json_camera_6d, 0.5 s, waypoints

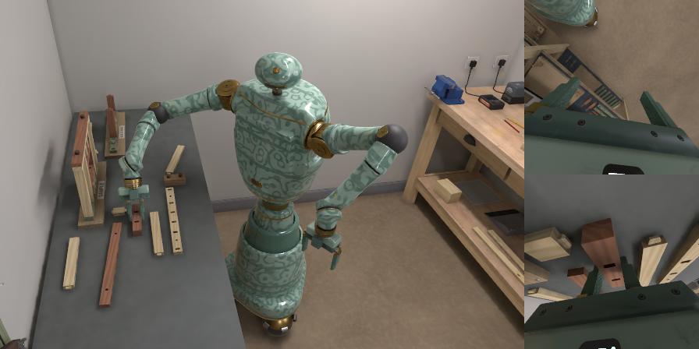R -483 165 1666, 7 99 13, 97 -10 24, 31. L 193 280 1479, -7 80 60, 75 44 -50, 110. Base. Camera 2021, 7 -80 -60
{"right": {"position": [-0.483, 0.165, 1.666], "rotation": [-0.250, -0.113, 0.962, 0.966, -0.097, 0.240], "gripper": 0.031}, "left": {"position": [0.193, 0.280, 1.479], "rotation": [0.655, -0.412, 0.633, 0.752, 0.435, -0.495], "gripper": 0.110}, "base": [0.000, 0.000, 0.000]}

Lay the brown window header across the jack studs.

{"right": {"position": [-0.483, 0.150, 1.659], "rotation": [-0.251, -0.113, 0.961, 0.966, -0.095, 0.241], "gripper": 0.021}, "left": {"position": [0.193, 0.280, 1.479], "rotation": [0.655, -0.412, 0.633, 0.752, 0.435, -0.495], "gripper": 0.110}, "base": [0.000, 0.000, 0.000]}
